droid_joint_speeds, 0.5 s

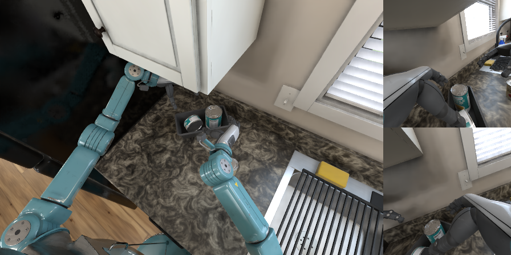R joints 86 18 -63 93 27 -68 121, 665 25 206, 43 75 -50, 87 -50 0, 88, tips 15 -5 124, 21 99 126, 4 98 126. L joints 92 22 -27 41 77 -79 -11, 701 201 206, -4 -53 -85, -89 41 -21, 90, tips 15 6 124, 21 -99 126, 4 -99 125. Torso joints 257. Camera 345 -144 755, 39 37 -84, 58 -81 -8

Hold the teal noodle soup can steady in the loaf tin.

done
